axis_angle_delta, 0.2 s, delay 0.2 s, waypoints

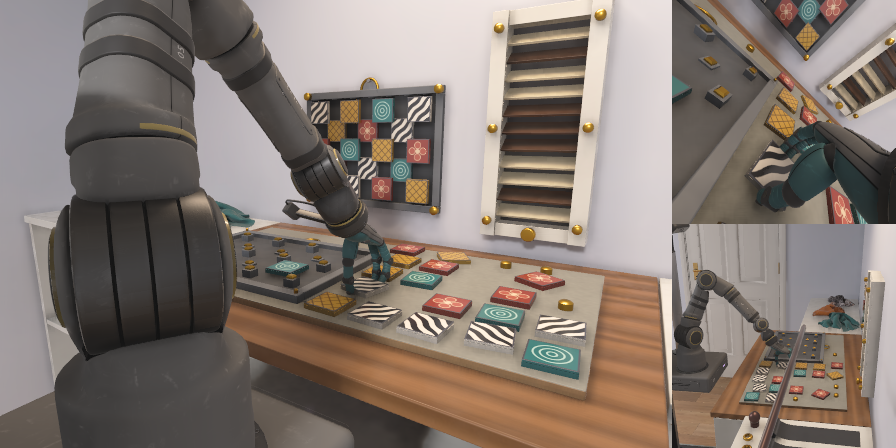R 486 68 26, 1 0 -100, 97 -23 1, 51, tips 13 6 105, 18 70 105, 3 70 105. Base. Camera -114 -268 270, 82 53 -21, 54 -84 -1

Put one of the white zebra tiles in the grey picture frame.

position: -0.4 10.8 4.5; rotation: -0.02 -0.01 1.00 6.1; gripper: 3.6; thumb: 0.1 1.5 -0.1; index: 0.0 -0.8 -0.1; middle: 0.0 -0.5 -0.1
base: -0.1 0.0 0.0
